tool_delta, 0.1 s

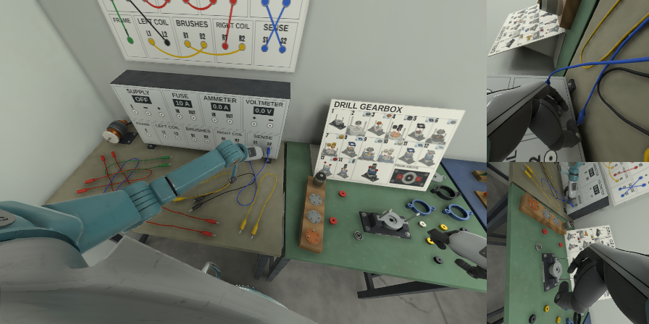R 468 456 104, 35 92 19, -47 0 88, 11, tips 18 28 106, 17 66 108, 6 43 74. L 23 584 513, -18 79 59, -96 0 -30, 12, tips 18 -28 106, 18 -66 108, 7 -43 74. Base. Head 21 51. Camera 619, 0 77 64, 100 0 0

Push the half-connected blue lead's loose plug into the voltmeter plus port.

R500500500500500500501t500500500i500500499m500500500 L503498507t500500500i500500500m500500500 B500500500
